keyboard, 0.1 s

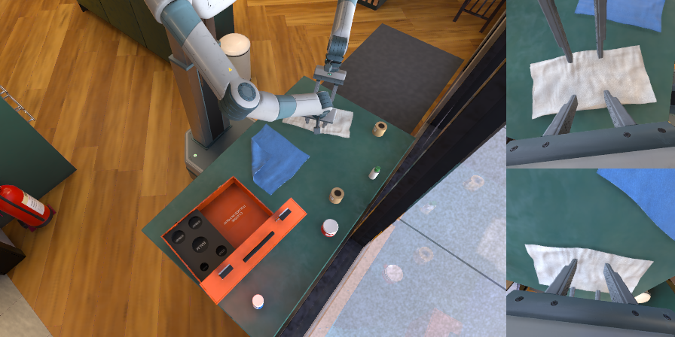R 263 1067 835, 12 91 39, -95 0 31, 60. L 297 1068 936, -13 92 -38, -95 0 32, 60. Base. Camera 1103, -1 87 49, 100 1 0

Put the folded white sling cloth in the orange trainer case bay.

R> f5 L> f5
